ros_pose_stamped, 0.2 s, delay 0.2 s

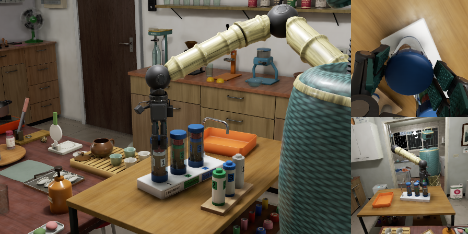R 716 69 1078, 0 0 -100, 78 -62 0, 70. Base. Camera -454 936 1616, 74 -60 -29, -63 -78 -1
pose: {position: {x: 0.7158, y: 0.0688, z: 1.0784}, orientation: {x: -0.900, y: -0.436, z: 0.001, w: 0.001}}
gripper: {position: 0.0701}
base: {forward: 0.0000, left: 0.0000, turn_left: 0.000}

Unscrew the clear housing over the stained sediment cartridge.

pose: {position: {x: 0.7162, y: 0.0686, z: 1.0796}, orientation: {x: -1.000, y: -0.011, z: 0.001, w: 0.002}}
